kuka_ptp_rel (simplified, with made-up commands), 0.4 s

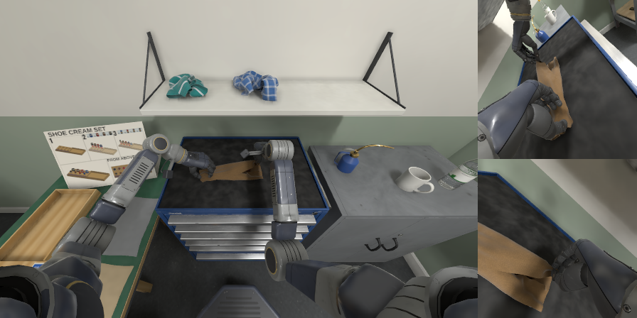R joints -29 36 24 86 -9 -74 -5, 611 -81 1026, 13 6 -99, 98 14 13, 0, tips 16 44 121, 20 58 125, 5 55 124, -12 53 122, -28 55 109. L joints 42 54 -61 76 79 -78 -60, 545 151 1004, 10 -5 -99, -21 97 -7, 28, tips 15 -25 124, 21 -68 125, 4 -69 125, -12 -69 122, -28 -71 109. Torso joints 687. Base. Head 0 46. Camera 115 1 1549, 70 0 -72, 0 -100 0

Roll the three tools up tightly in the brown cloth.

R: PTP_REL {A1 0.02, A2 0.02, A3 0.00, A4 -0.05, A5 0.01, A6 0.02, A7 -0.01}
L: PTP_REL {A1 -0.41, A2 -0.14, A3 -0.49, A4 -0.60, A5 -0.57, A6 0.02, A7 -0.89}
L: GRIP(28.0)
